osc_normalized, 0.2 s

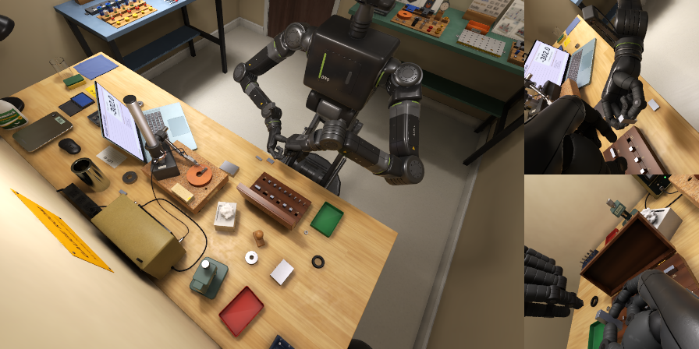R 386 8 929, 12 99 -8, 95 -14 -27, 1, tips 17 35 106, 19 56 108, 6 45 63, -10 42 56, -22 42 51. L 408 45 976, 9 1 -100, 7 100 2, 11, tips 15 -29 124, 15 -65 125, 6 -44 74, -10 -40 66, -22 -39 59. Base. Camera 943 254 1712, -45 -30 -84, -60 80 4

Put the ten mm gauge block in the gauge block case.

[0.023, 0.190, 0.048, 0.099, 0.027, -0.031, 0.99, 0.000, 0.000, 0.000, 0.000, 0.000, 0.000, 0.000, 0.000, 0.000, 0.000, 0.000, 0.000, 0.000, 0.000, 0.000, -0.041, 0.030, 0.081, 0.009, 0.048, -0.014, 0.77, 0.000, 0.000, 0.000, 0.000, 0.000, 0.000, 0.000, 0.000, 0.000, 0.000, 0.000, 0.000, 0.000, 0.000, 0.000, 0.000, 0.000, 0.000]
